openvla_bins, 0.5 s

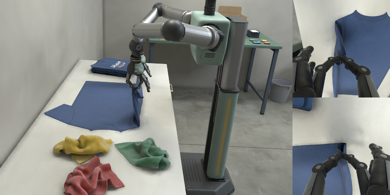R -55 -170 2168, -4 91 41, 100 5 -1, 0, tips 0 -9 146, 23 78 145, 0 7 148, -23 86 142. L -64 -55 1660, -5 91 40, -100 -5 -1, 0, tips 0 8 146, 23 -77 145, 0 -8 148, -23 -78 145. Base. Camera 1625, 5 -91 -41

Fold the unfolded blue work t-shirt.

111 138 133 128 128 128 0 128 128 128 128 128 128 128 128 128 128 128 128 85 153 140 128 128 128 0 128 128 128 128 128 128 128 128 128 128 128 128 128 128 128
